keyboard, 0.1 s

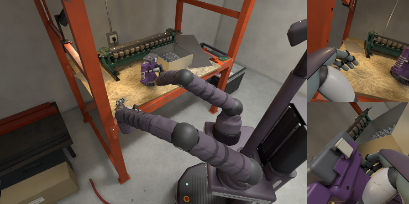R -36 783 1246, -84 23 48, 51 6 86, 83, tips 11 -9 141, 21 88 141, 4 92 141, -12 95 136, -28 90 121. L -144 772 790, 36 55 75, 83 18 -53, 114, tips 15 24 137, 21 -110 140, 4 -109 140, -13 -110 136, -28 -111 118. Camera 922, -1 68 73, 100 1 0

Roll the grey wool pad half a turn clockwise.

R> a1 f2 x15 thumb 0 -4 0 index 0 2 1 middle 0 2 0
